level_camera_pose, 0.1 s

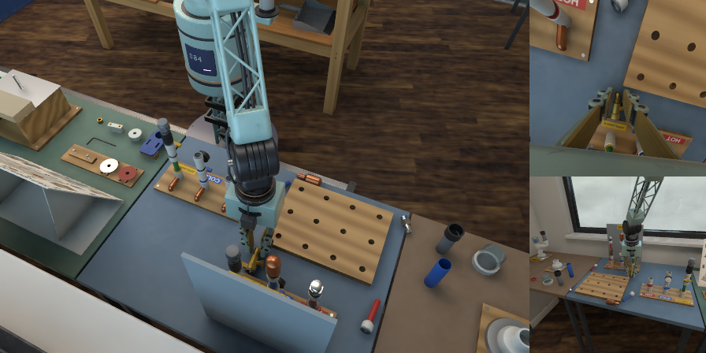R -39 945 482, -2 100 -6, 96 0 -30, 26. Base. Camera 977, -2 80 60, 100 2 0
R490736370498600494596500470026 B500500500

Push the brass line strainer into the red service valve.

R490738370498600493596500470026
